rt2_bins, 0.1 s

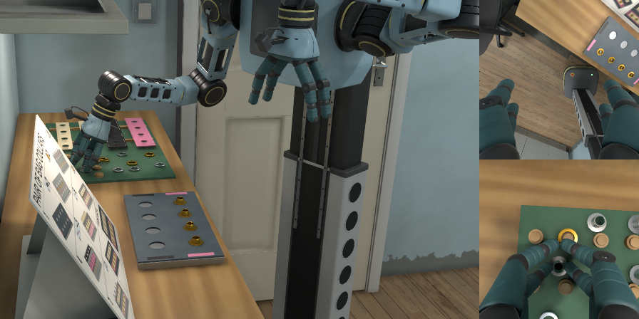R 407 -405 893, 38 -18 -91, -43 -90 -1, 1, tips 19 -7 131, 19 10 131, -19 15 132, -19 -17 132. L 431 289 1210, 0 0 -100, 0 -100 0, 112, tips 19 66 131, 19 -66 131, -19 -66 131, -19 66 131. Base. Camera 1281 969 1494, -69 -64 -34, -69 72 5

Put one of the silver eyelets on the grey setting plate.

0 129 139 135 128 128 135 255 128 128 128 128 128 127 128 126 127 128 130 127 128 128 128 128 128 128 0 128 128 128 128 128 128 128 128 128 128 128 128 128 128 128
